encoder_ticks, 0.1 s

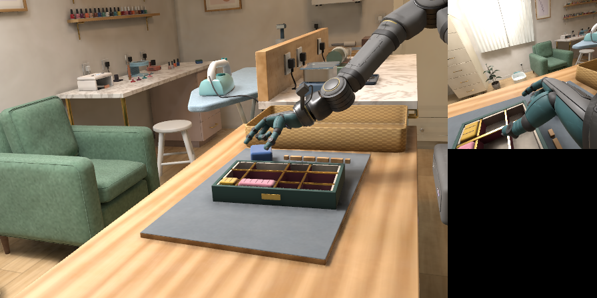R joints 62 50 67 125 19 -30 6, 567 55 103, 48 66 -58, 79 -61 -3, 47, tips 13 -2 105, 12 79 105, 5 36 62. Torso joints 524. Base. Camera 253 1054 409, 36 -89 -29, -93 -35 -8
2751,2615,2807,3466,2265,1707,2114,47,13,-2,105,12,79,105,5,36,62,524,0,0,2048

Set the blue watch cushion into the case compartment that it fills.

2845,2710,2818,3367,2112,1942,2052,47,13,-1,105,12,79,105,5,37,62,523,0,0,2048
